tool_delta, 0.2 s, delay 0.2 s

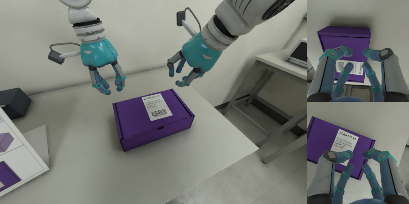R 75 181 297, -33 87 37, 94 35 2, 28, tips 0 -21 123, 21 0 123, 0 20 123, -21 0 124. L -120 206 279, 10 99 -3, -92 10 38, 30, tips 0 21 123, 21 0 123, 0 -22 123, -22 0 123. Base. Head -3 44. Camera 373, 0 70 72, 100 0 0

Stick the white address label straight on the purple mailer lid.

done
